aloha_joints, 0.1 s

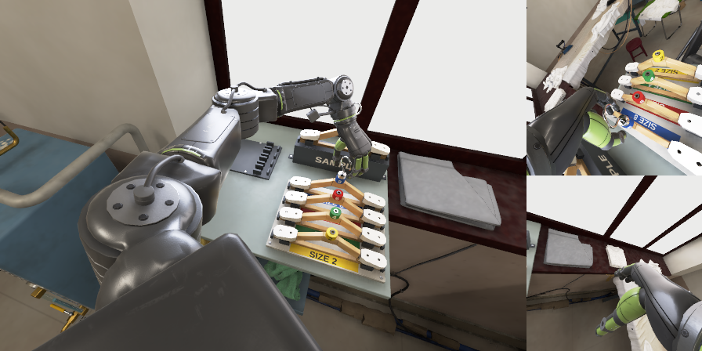R joints 94 27 -64 87 -120 97 -128, 579 -113 400, 0 0 -100, 100 0 0, 96, tips 15 -12 123, 21 106 124, 4 106 125, -13 107 122, -28 104 102. L joints 74 46 -77 55 117 -80 -86, 548 312 143, 0 1 -100, -2 100 1, 40, tips 16 -19 124, 24 -75 126, 6 -74 125, -10 -39 64, -21 -39 59. Torso joints 470. Base. Head 54 48. Camera 72 65 641, 39 54 -74, 81 -59 0
[1.295, 0.806, -1.348, 0.956, 2.041, -1.404, -1.502, 0.42, 0.016, -0.019, 0.124, 0.024, -0.075, 0.126, 0.006, -0.074, 0.125, -0.010, -0.039, 0.064, -0.021, -0.039, 0.059, 1.642, 0.474, -1.125, 1.526, -2.087, 1.687, -2.236, 1.00, 0.015, -0.012, 0.123, 0.021, 0.106, 0.124, 0.004, 0.106, 0.125, -0.013, 0.107, 0.122, -0.028, 0.104, 0.102, 0.470, 0.000, 0.000, 0.000, 0.944, 0.834]

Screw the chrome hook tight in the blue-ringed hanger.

[1.247, 0.982, -1.354, 1.269, 1.949, -1.062, -1.005, 0.42, 0.015, -0.019, 0.124, 0.024, -0.075, 0.126, 0.006, -0.074, 0.125, -0.010, -0.040, 0.065, -0.021, -0.039, 0.059, 1.641, 0.475, -1.125, 1.526, -2.088, 1.686, -2.237, 1.00, 0.015, -0.012, 0.123, 0.021, 0.106, 0.124, 0.004, 0.106, 0.125, -0.013, 0.107, 0.122, -0.028, 0.104, 0.102, 0.470, 0.000, 0.000, 0.000, 0.943, 0.833]
